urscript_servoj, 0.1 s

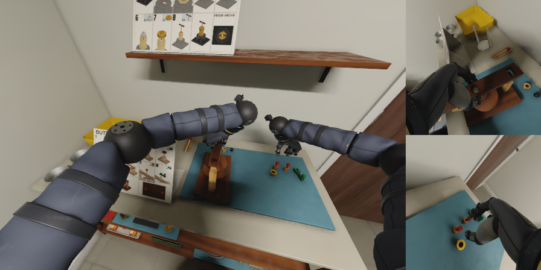R joints 87 60 -101 86 56 -94 120, 546 -490 141, 0 0 -100, 0 -100 0, 32, tips 15 23 124, 23 70 126, 7 70 126, -10 40 66, -21 39 60. L joints 94 -16 -91 62 67 -107 148, 553 -140 252, 20 -22 -96, -38 -92 13, 31, tips 15 -23 124, 23 -69 125, 6 -69 125, -10 -42 56, -22 -41 51. Torso joints 705. Base. Camera 135 -14 648, 77 -12 -63, -15 -99 0
servoj([1.5188, 1.0443, -1.7703, 1.5021, 0.9858, -1.6384, 2.0886]) # right
rq_move(169) # right
set_thumb([0.015, 0.023, 0.124]) # right
set_index([0.023, 0.070, 0.126]) # right
set_middle([0.007, 0.070, 0.126]) # right
set_ring([-0.010, 0.040, 0.066]) # right
set_little([-0.021, 0.039, 0.060]) # right
servoj([1.6447, -0.2870, -1.5902, 1.0828, 1.1613, -1.8625, 2.5800]) # left
rq_move(171) # left
set_thumb([0.015, -0.023, 0.124]) # left
set_index([0.023, -0.069, 0.125]) # left
set_middle([0.006, -0.069, 0.125]) # left
set_ring([-0.010, -0.042, 0.056]) # left
set_little([-0.022, -0.041, 0.051]) # left
set_torso([0.705])
set_base([0.000, 0.000, 0.0000])

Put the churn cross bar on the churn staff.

rq_move(168) # right
set_thumb([0.015, 0.024, 0.125]) # right
servoj([1.6455, -0.2908, -1.5961, 1.0859, 1.1556, -1.8657, 2.5859]) # left
rq_move(210) # left
set_thumb([0.016, -0.039, 0.120]) # left
set_index([0.023, -0.061, 0.123]) # left
set_middle([0.006, -0.061, 0.122]) # left
set_little([-0.021, -0.040, 0.052]) # left
set_base([0.000, 0.000, -0.0001])
